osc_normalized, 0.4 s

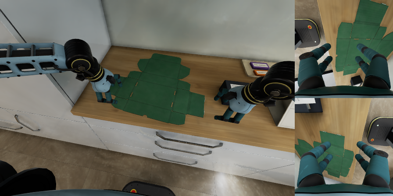R 444 -219 139, 26 14 -96, -97 0 -26, 61, tips 19 -39 131, 19 38 131, -19 38 131, -19 -38 131. L 446 212 141, 26 -14 -96, 97 0 26, 60, tips 19 38 131, 19 -38 131, -19 -38 131, -19 39 131. Base. Head 10 53. Camera 127 13 565, 59 11 -80, 17 -98 0

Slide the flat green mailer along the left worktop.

[0.163, 0.336, -0.078, -0.079, 0.000, -0.093, -0.10, 0.000, 0.000, 0.000, 0.000, 0.000, 0.000, 0.000, 0.000, 0.000, 0.000, 0.000, 0.000, 0.263, -0.016, -0.090, 0.082, -0.003, -0.059, -0.09, 0.000, 0.000, 0.000, 0.000, 0.000, 0.000, 0.000, 0.000, 0.000, 0.000, 0.000, 0.000, 0.000, 0.000, 0.000, 0.000, 0.000]
